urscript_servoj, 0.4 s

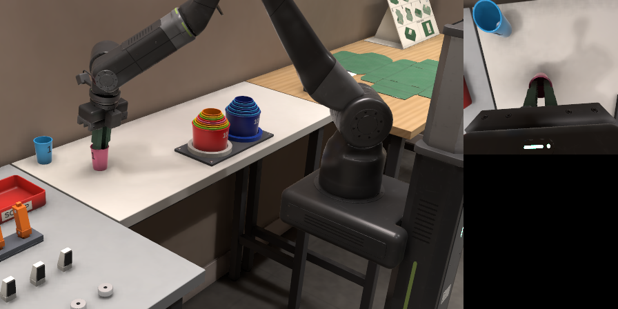R joints -43 49 76 -8 49 47, 552 334 855, 16 0 -99, 1 -100 0, 12. Torso joints 414. Base. Camera -489 1200 1478, 54 -72 -42, -78 -62 6
servoj([-0.7445, 0.8486, 1.3330, -0.1413, 0.8487, 0.8251])
rq_move(228)
set_torso([0.414])
set_base([0.000, 0.000, 0.0000])

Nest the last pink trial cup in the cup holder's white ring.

servoj([-0.7280, 0.7297, 1.3647, -0.1295, 0.9322, 0.7924])
rq_move(220)
set_base([0.000, 0.000, -0.0006])
